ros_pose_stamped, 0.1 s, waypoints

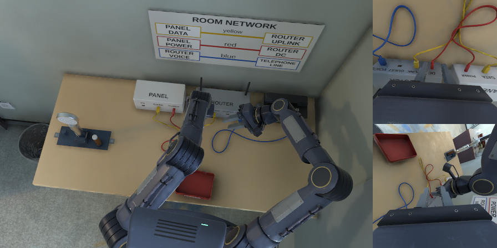R 504 -116 240, -4 78 -63, 35 60 72, 29. L 584 0 102, 16 1 -99, -1 100 0, 37. Base. Camera -26 -39 1471, 38 6 -92, 13 -99 -1
right_pose: {position: {x: 0.5040, y: -0.1162, z: 0.2404}, orientation: {x: -0.152, y: -0.890, z: -0.420, w: 0.094}}
right_gripper: {position: 0.0287}
left_pose: {position: {x: 0.5836, y: 0.0000, z: 0.1016}, orientation: {x: -0.007, y: 0.997, z: 0.002, w: 0.082}}
left_gripper: {position: 0.0366}
base: {forward: 0.0000, left: 0.0000, turn_left: 0.000}

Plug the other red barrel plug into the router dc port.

right_pose: {position: {x: 0.5046, y: -0.1158, z: 0.2406}, orientation: {x: -0.153, y: -0.890, z: -0.419, w: 0.095}}
left_pose: {position: {x: 0.5499, y: 0.0156, z: 0.1290}, orientation: {x: -0.007, y: 0.997, z: 0.003, w: 0.081}}
left_gripper: {position: 0.0595}
base: {forward: -0.0002, left: -0.0005, turn_left: 0.000}
